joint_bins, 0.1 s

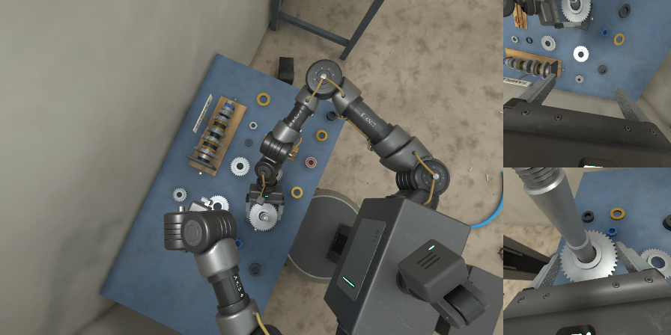R joints 90 28 -108 113 -28 14 -113, 408 13 150, -26 72 -64, 94 34 0, 100. L joints 135 0 -126 70 -74 54 153, 572 96 404, 0 0 -100, 0 100 0, 110. Torso joints 712. Camera 467 -16 1231, 5 -10 -99, -91 -41 0

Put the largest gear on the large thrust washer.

126 128 127 126 129 128 125 204 128 128 128 128 128 128 128 255 128
